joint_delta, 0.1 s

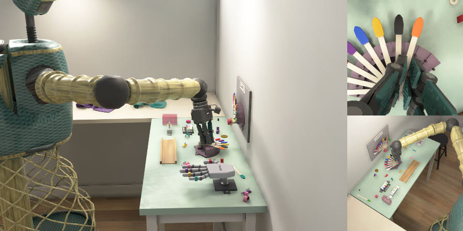R joints 116 72 57 108 -98 -81 94, 694 -520 60, 11 -19 -98, -86 -52 0, 7. Torso joints 553. Camera -6 -1924 677, 35 89 -31, 93 -37 -2

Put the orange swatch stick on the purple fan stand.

R495500501488523507485497
